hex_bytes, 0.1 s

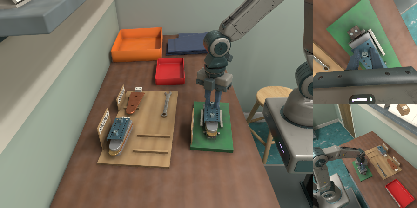R 166 536 750, 0 100 0, 80 0 -60, 25. Base. Camera 617, -4 58 82, 100 7 0

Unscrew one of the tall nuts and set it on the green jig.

8008008008008017F2C53800800800
